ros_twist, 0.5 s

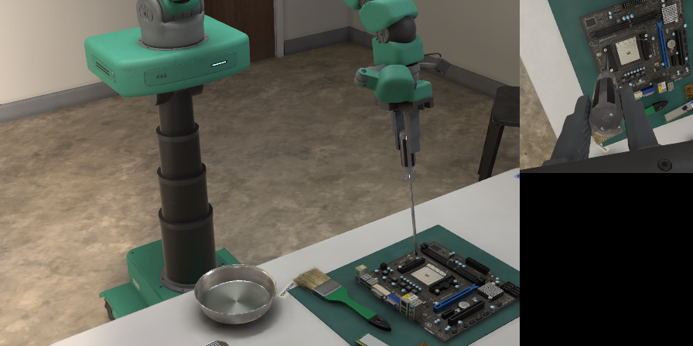R 831 101 247, 19 2 -98, 98 -1 19, 27. Camera 1759 -756 846, -77 44 -46, 52 85 -4

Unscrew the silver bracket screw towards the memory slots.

twist: {linear: {x: -0.002, y: 0.000, z: 0.000}, angular: {x: 0.00, y: 0.00, z: 0.00}}
gripper: {position: 0.000}
